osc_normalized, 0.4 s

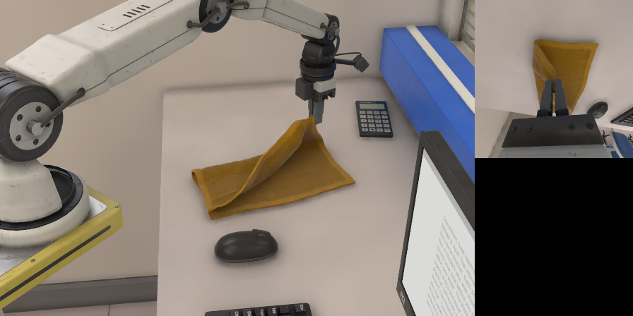R 739 3 114, 0 0 -100, -33 -95 0, 4. Camera -186 -602 758, 62 55 -56, 65 -76 -3

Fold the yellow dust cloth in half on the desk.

[-0.032, -0.307, -0.288, 0.001, 0.002, -0.239, 0.95]
